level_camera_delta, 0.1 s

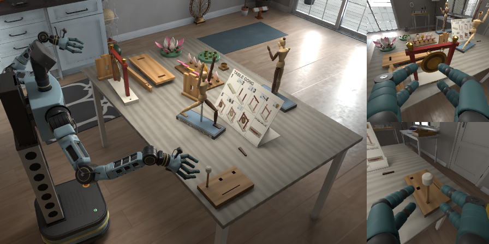R 65 1109 1060, 91 42 5, 6 0 -100, 46, tips 19 -31 131, 19 31 131, -19 31 131, -19 -31 131. L -641 934 1942, 91 38 16, 17 0 -98, 34, tips 18 25 131, 19 -25 131, -19 -25 131, -19 25 131. Base. Camera 1266, 1 62 79, 100 -1 0

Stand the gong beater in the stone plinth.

R515507502500500500497t500502500i500497499m500496499r500503499 L500500500500500500501i500500500m500500500r500500500 B500500500
